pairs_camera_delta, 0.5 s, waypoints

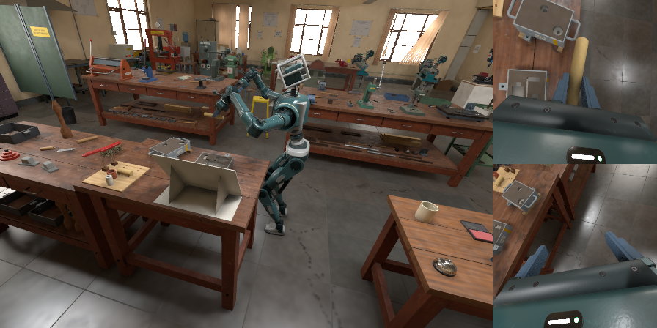R -95 -604 1847, -72 67 18, -27 -51 81, 110. L -206 -322 1477, -57 57 59, 38 -46 80, 23. Base. Camera 788, 6 -85 -52

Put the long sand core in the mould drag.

R: position x=+0 y=+0 z=+0 | L: position x=-5 y=+176 z=-64 rotation rx=+0.4 ry=-4.9 rz=-2.4 grip=-6 | base forward=+0 left=+0 turn_left=+0.0
